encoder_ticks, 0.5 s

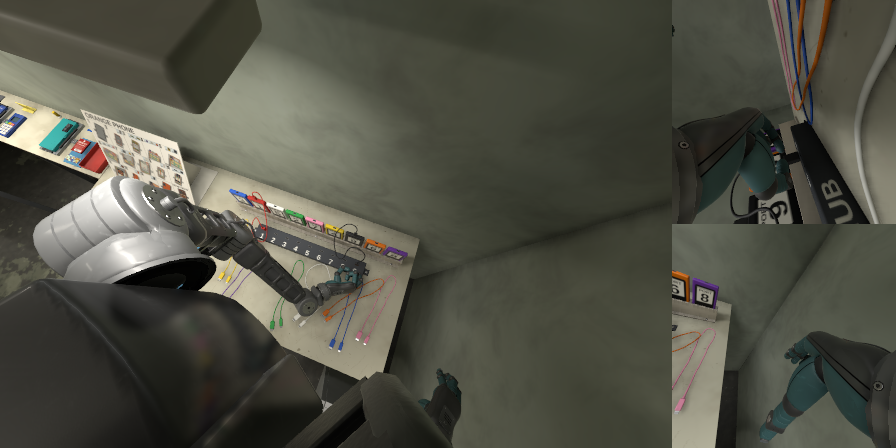R joints -54 12 4 142 5 -52 9, 250 -266 257, -1 0 -100, 100 0 -1, 96, tips 15 -12 123, 21 106 124, 4 106 125, -13 107 122. L joints 4 21 -86 66 95 68 -122, 318 105 58, 82 47 -33, -52 85 -7, 4, tips 15 -33 105, 19 -60 107, 7 -44 63, -10 -43 56. Torso joints 695. Base. Camera 191 42 970, 19 25 -95, 80 -59 0
1430,2190,2093,3665,2104,1460,2154,96,15,-12,123,21,106,124,4,106,125,-13,107,122,2095,2285,1075,2804,3129,2825,656,4,15,-33,105,19,-60,107,7,-44,63,-10,-43,56,695,0,0,2048

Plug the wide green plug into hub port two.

1429,2190,2093,3666,2103,1460,2154,96,15,-12,123,21,106,124,4,106,125,-13,107,122,2034,2372,1102,3021,3251,2802,677,14,17,-27,107,17,-68,107,7,-43,74,-10,-40,65,694,0,0,2048
